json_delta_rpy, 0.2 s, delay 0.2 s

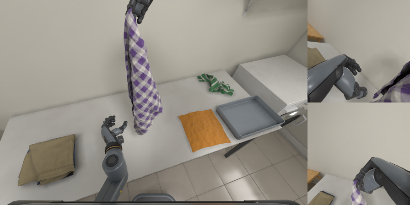R 550 62 1546, -20 62 -76, 95 31 0, 0, tips 14 40 124, 24 48 124, 6 50 126, -13 47 121. L 453 168 1124, 87 -33 -38, -35 -93 -1, 47, tips 17 -15 124, 26 -79 124, 6 -79 124, -15 -79 121. Base. Head 0 52. Camera 126 2 1684, 62 0 -78, 0 -100 0

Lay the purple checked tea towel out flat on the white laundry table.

{"left": {"position": {"x": 8.6, "y": -10.9, "z": -0.8}, "rotation": {"roll": 0.3, "pitch": 0.0, "yaw": 1.3}}}
